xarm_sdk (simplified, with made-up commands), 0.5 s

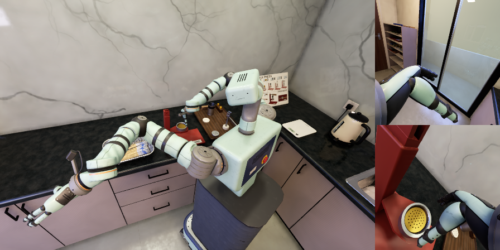R 485 -50 178, 0 0 -100, 93 -37 0, 81, tips 13 -10 103, 18 89 104, 3 89 105. L 243 710 396, 67 47 -57, 58 -82 0, 81, tips 13 10 103, 18 -89 104, 3 -90 105. Base. Camera -205 583 918, 55 -53 -64, -67 -74 5
right.set_servo_cartesian([484.7, -49.6, 178.2, -179.9, -0.2, 68.0])
right.set_gripper_position(850)
right.move_thumb(12.8, -9.9, 103.4)
right.move_index(17.9, 88.7, 104.4)
right.move_middle(3.2, 88.7, 105.3)
left.set_servo_cartesian([243.1, 709.7, 395.6, 180.0, -55.1, 35.3])
left.set_gripper_position(850)
left.move_thumb(12.7, 10.3, 103.3)
left.move_index(17.8, -89.0, 104.3)
left.move_middle(3.4, -89.5, 105.3)
base.move(0.0, 0.0, 0.0)

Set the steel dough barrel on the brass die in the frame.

right.set_servo_cartesian([508.0, -159.6, 187.0, -179.9, 0.0, 68.0])
right.move_thumb(12.9, -10.0, 103.5)
right.move_index(17.8, 88.7, 104.6)
right.move_middle(3.2, 89.0, 105.3)
left.set_servo_cartesian([243.1, 708.6, 396.2, 180.0, -55.0, 35.3])
base.move(0.0, -0.1, 0.0)
